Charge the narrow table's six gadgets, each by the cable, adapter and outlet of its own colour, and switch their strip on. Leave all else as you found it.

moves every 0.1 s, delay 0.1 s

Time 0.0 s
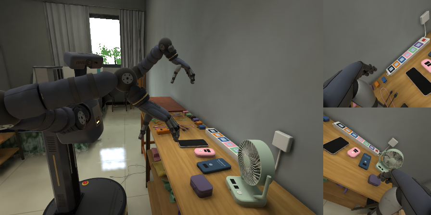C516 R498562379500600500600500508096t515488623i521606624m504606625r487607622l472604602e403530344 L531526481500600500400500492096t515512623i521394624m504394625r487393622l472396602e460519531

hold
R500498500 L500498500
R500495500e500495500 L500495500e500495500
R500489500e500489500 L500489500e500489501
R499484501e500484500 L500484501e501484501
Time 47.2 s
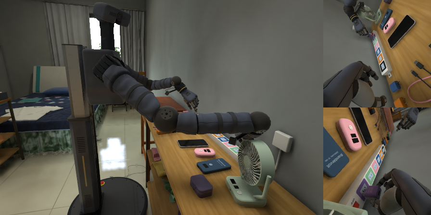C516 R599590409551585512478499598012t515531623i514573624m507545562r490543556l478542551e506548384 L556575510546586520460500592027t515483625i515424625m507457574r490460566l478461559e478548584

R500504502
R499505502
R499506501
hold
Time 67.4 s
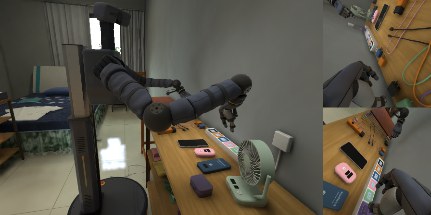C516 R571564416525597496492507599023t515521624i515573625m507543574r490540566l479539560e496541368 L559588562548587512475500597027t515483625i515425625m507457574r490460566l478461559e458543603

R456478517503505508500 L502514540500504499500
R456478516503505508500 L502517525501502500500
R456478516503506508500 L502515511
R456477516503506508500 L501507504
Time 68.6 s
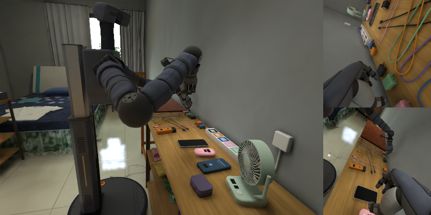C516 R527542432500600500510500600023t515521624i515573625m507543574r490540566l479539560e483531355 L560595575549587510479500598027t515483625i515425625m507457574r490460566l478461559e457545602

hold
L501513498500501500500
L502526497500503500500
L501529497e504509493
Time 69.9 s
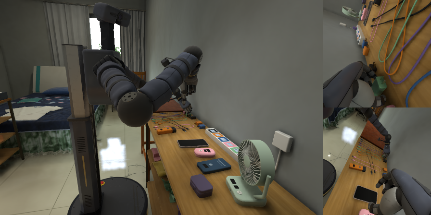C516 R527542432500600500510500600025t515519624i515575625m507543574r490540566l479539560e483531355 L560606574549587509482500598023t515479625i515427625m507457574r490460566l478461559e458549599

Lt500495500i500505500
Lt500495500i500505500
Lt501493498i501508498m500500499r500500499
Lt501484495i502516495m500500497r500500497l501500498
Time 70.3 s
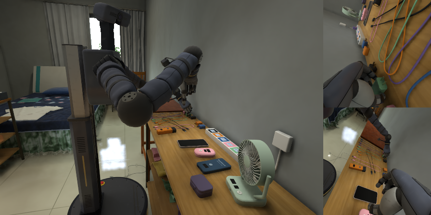C516 R527542432500600500510500600027t515518624i515576625m507543574r490540566l479539560e483531355 L560606574549587509482500598018t515476625i515430626m507457574r490460566l478461559e458549599

R501501503500500501500 L500499500t502477492i503523492
R506505516501501504500 L500489500t502477493i503521493m500500497r500500497l501499497
R512510531502502507500 L499479497500501499500t502477493i504522493m500500497r500500497
R516514542502502509500 L495477484499504495500i504522493m500500497r500500497l501500498
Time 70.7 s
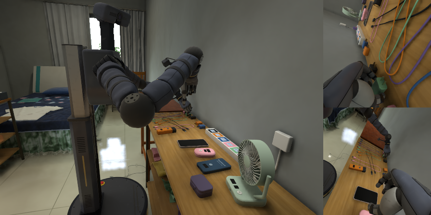C516 R528543435498600500510500599027t515518624i515576625m507543574r490540566l479539560e486533357 L560604574549587509482500598016t515475624i515432625m507457571r490460563l479461557e458548600

R519516547502503510500 L488480468498507491500m500500497r500500497l500500498
R519516549502503511500 L483483456498509489500
R518516549503503511500 L482484451498509488500m500500497r500500497l500500498
R519517549503503511500 L482486449498509488500
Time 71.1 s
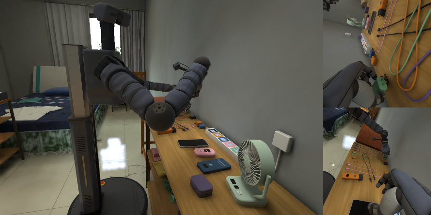C516 R535550457480598504514499599027t515518624i515576625m507543574r490540566l479539560e505544379 L556594559561579502493504600016t515475624i516432625m507457568r490460560l479460554e451549603

R519518549502503511500 L482486450498509488500m500500497r500499497l500499498e492503501
R519517550502503510500 L482487450499509488500
R519517549502503510500 L482486450499509488500
R519517549502503511500 L482487448499508487500m500499498r499499499l500499499
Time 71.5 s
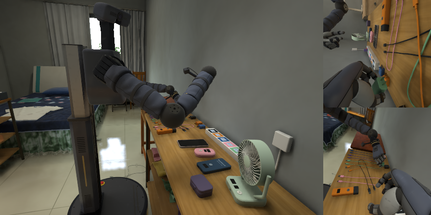C516 R542557476466594507518499598027t515518624i515576625m507543574r490540566l479539560e512547393 L550588540572569493504505600016t515475624i516432625m507457565r491459557l479459552e449550603

R519517547502503510500 L483487449500508487500
R516515541502503509500 L483487449500508487500
R513511531502502507500 L483487451500507487500m500499499r500498499l500500499
R507506517 L485488457500505488500
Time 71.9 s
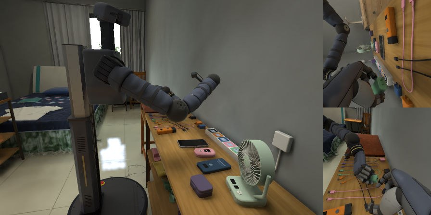C516 R549563496452587510522500598027t515518624i515576625m507543574r490540566l479539560e518548413 L543582517583554484517503598016t515475624i516432625m507456563r490458556l478458551e449555600

L488491466500504491500
L493494481500503495500
R500500499500501500500
hold
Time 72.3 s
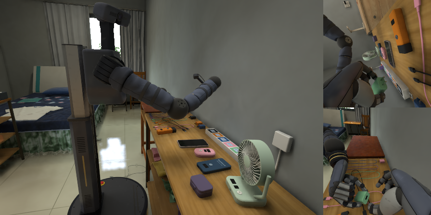C516 R550565500450586512523500597027t515518624i515576625m507543574r490540566l479539560e518548417 L538578503588542479524500597016t515475624i516432625m507455562r490457556l478458551e450561595

hold
L500500500
hold
R500500499
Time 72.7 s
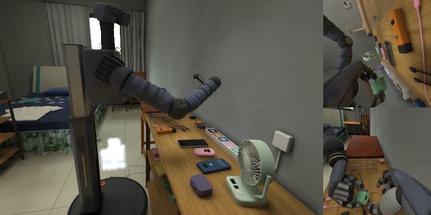C516 R550565501450586512523500597027t515518624i515576625m507543574r490540566l479539560e518548417 L538578503588542479524500597016t515475624i516432625m507455562r490457556l478458551e450561595

hold
hold
R494507501500500501500
R488515502501500502500
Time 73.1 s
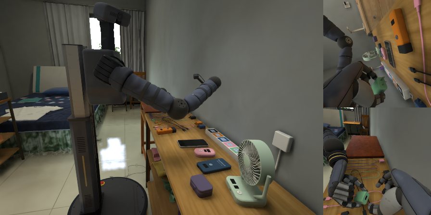C516 R550565500450585512523500597027t515518624i515576625m507543574r490540566l479539560e518548417 L538578503588542479524500597016t515475624i516432625m507455562r490457556l478458551e450561595

R487519502501500502500
R489517502
R491514502
R492511502
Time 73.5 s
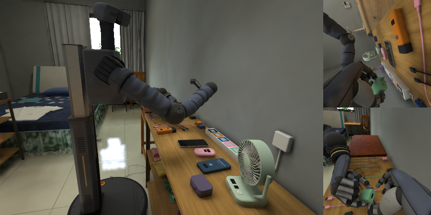C516 R545573501448584513523500597027t515518624i515576625m507543574r490540566l479539560e515554415 L538578503588542479524500597016t515475624i516432625m507455562r490457556l478458551e450561595

R495507501
hold
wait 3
R500500501
hold
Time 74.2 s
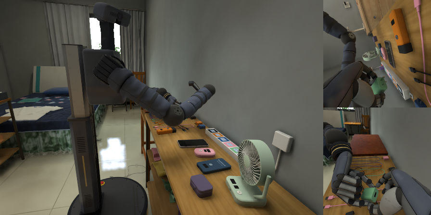C516 R543575502448584513523500597027t515518624i515576625m507543574r490540566l479539560e514555415 L538578503588542479524500597016t515475624i516432625m507455562r490457556l478458551e450561595

R500500501
hold
Lt503478494
hold
Rt500506500i500495500
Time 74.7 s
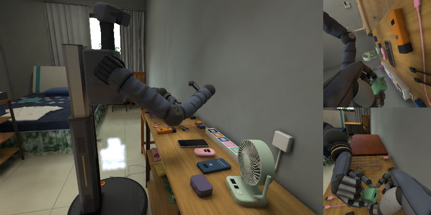C516 R543575502448584513523500597027t515518624i515576625m507543574r490540566l479539560e514555415 L538578503588542479524500597017t516475624i516432625m507455562r490457556l478458551e450561595

hold
hold
Rt500499500i500496500
Rt500499500i500496500
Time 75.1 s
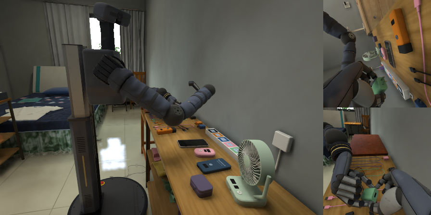C516 R543575502448584513523500597020t515522624i515572625m507543574r490540566l479539560e514555415 L538578503588542479524500597017t516475624i516432625m507455562r490457556l478458551e450561595

Ri500496500
Ri500495500
hold
Rt501511498i501491498m500500499
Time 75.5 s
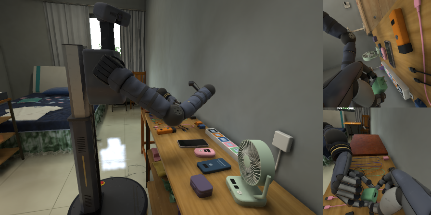C516 R543575502448584513523500597020t515521625i515568626m507543574r490540566l479539560e514555415 L538578503588542479524500597017t516475624i516432625m507455562r490457556l478458551e451561595

Rt503531490i505472489m500500497r500500497l501501498
Rt505547478i508458476
Rt506550474i508454471m500500497l501500497
Ri506453470m500500497r500500497l501500497
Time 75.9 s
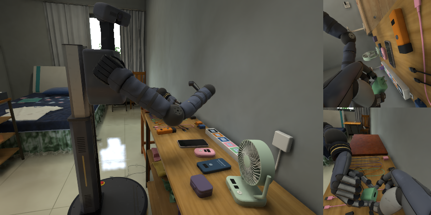C516 R543575502448584513523500597015t515525624i517567625m507543571r490540563l479540557e514555415 L538578503588542479523500597017t517475624i516432625m507455562r490457556l478458551e450561595

Rm500500497
Rt507546476m500500497r500500497l500500498
Ri510450470m500500497r500501497l500500498
Lt500477493
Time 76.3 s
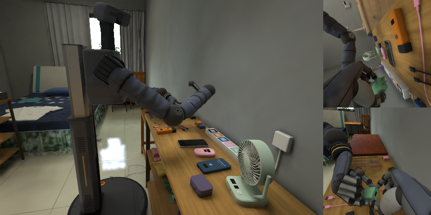C516 R543575502448584512523500597014t515527623i516569625m507543568r490540561l479539555e514555415 L539578503588542479523500597017t517476624i516433625m507455562r490457556l478458551e450561595

R503496498i510450470m500500497r500501497l500501498 Lt500488497i501511497
R508491494501500498500 Lt501500500i500500501
R516489484501499494500 L494498501t501502500i500499500
R523492471502497488500t506543477m500501498r500501498l500501498 L484496503t502503500i501498500
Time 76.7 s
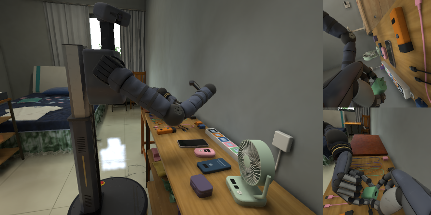C516 R545574500449585513523499597013t516529623i515571625m507543565r490541558l478540553e514554415 L539577503588542478524500597019t516476624i515430626m507455562r490457556l478458551e451561595

R525497461502495485500t504540479i512446469 L478489509500499503500t501504500i501498499
R525500457501494484500 L475484514498497509500t499506500i500495500m500501503r500501502l500501501
R525500456501494483500t503539479i512445468m500501499r500502499l500501500 L478482520496496514500i500495500m500501506r500504504l501502505
R526501456501494483500 L482482526495495516500t498503500i499496500r500501505l500501504
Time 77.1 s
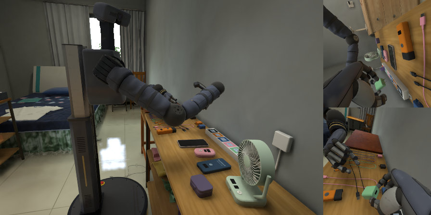C516 R558573481471595512513491599012t518531623i514573625m507545563r490542556l478541551e514551404 L528572509583552480520506598026t517482624i516426625m507456565r490458557l478459552e444556601

R526502456501493483500 L486482529496494517500m500500506r500501503l501502504
R526502456500493483500 L487482529496493518500m499500506r500499505l501501505
R525502456499494483500e495491478 L487482529496493518500
R525501457499494483500t502539479e495491479 L487482530497493518500m500500504
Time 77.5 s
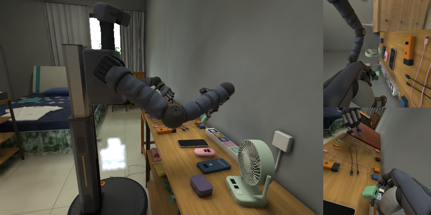C516 R569574465492599511503489599013t518531623i514573624m507545563r490543556l478542551e512549396 L522566520571568483509515598028t515483624i515424625m506456572r490459562l479461557e439548608

R525501457499493483500 L488483530498492517500r500500502
R526502457498493483500 L488483530498492517500
R526503456498494483500 L488482529498491517500r500501501
R525502456497494483500 L488483529499491517500r500501501
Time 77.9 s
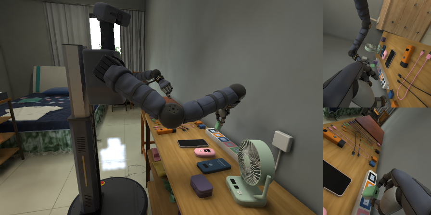C516 R581574446516598510490491599013t516531623i514573624m507545563r490543556l478542551e510546389 L516559533553584487493519598028t515483624i515424625m507456574r490459565l479461559e433536614

R525505457497494484500 L488483529499491517500
R525508459497494484500 L488483530500490517500
R519515469497495488500 L488484530501490517500
R510521483 L488484530501490517500
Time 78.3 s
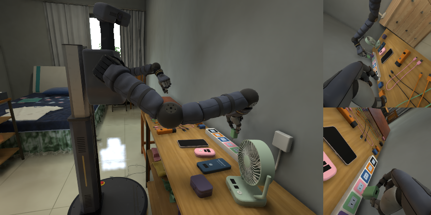C516 R593577429537592509481498598013t516531623i514573624m507545563r490543556l478542551e508544385 L510552545533594493475516595028t515483624i515424625m507456574r490460566l479461559e428527617

R503523494t503538480i511445468 L488484529501490516500
R501520499500500499500 L488484530502490516500
R500513500 L489485527503491515500
L491487522503492512500
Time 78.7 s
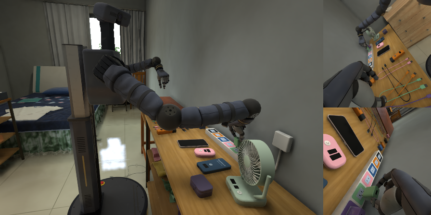C516 R595586426540591509479500598013t513531622i515573624m507545563r490543556l478542551e508547386 L503544559508600498457505590028t515483624i515424625m507456574r490460566l479461559e424520618

R500501500 L494492514502495508500
L497497507
L499500501501499501500
L500500500
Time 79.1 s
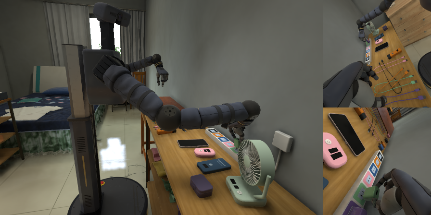C516 R595587426540591509479500598012t511532622i516573624m507545563r490543556l478542551e508547386 L501542563500600500452500588028t515483624i515424625m507456574r490460566l479461559e424519618

hold
R500501500500501501500t509538480
R500503500501502502500
R500505501501502502500
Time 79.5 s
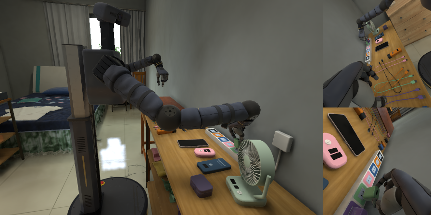C516 R595587426539592508481499598012t512532622i516573624m507545563r490543556l478542551e508547386 L501542563500600500452500588028t515483624i515424625m507456574r490460566l479461559e424519618

R500505501
R500504500
R500505499
R500505498
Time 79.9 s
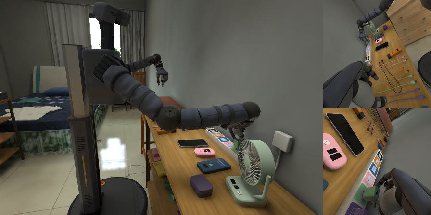C516 R595588426538592509482498598012t512532622i516573624m507545563r490543556l478542551e508547386 L501542563500600500452500588028t515483624i515424625m507456574r490460566l479461559e424519618

R500505497t510538480i510445469
R501505496
R501505496
hold
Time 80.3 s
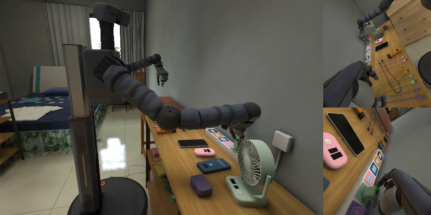C516 R595588425539592509482498598012t514532622i514573624m507545563r490543556l478542551e508547386 L500542563500600500452500588028t515483624i515424625m507456574r490460566l479461559e424519618

R500506500
R499507501
R499508501
R500509500
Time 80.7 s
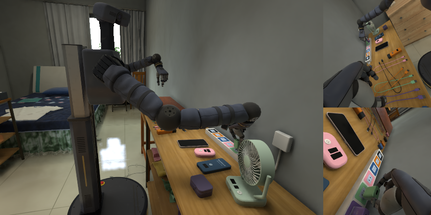C516 R595588425539592509482498598013t514531622i514573624m507545563r490543556l478542551e508547386 L500542563500600500452500588028t515483624i515424625m507456574r490460566l479461559e424519618

hold
hold
R500505500499499501500
R499501499498497501500
